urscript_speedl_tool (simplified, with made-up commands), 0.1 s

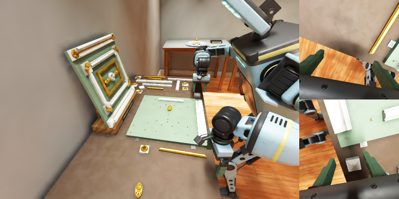R 340 537 930, 0 100 -1, -97 0 24, 63. L 233 526 354, 0 100 0, 4 0 100, 110. Base. Camera 623, -3 54 84, 100 5 0

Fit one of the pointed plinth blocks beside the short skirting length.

right: speedl(in_tool([-0.155, -0.002, 0.061, 0.00, 0.00, 0.00]), a=5)
right: rq_move(110)
left: speedl(in_tool([0.000, 0.000, 0.000, 0.00, 0.00, 0.00]), a=5)
left: rq_move(0)
set_base([0.000, 0.000, 0.00])
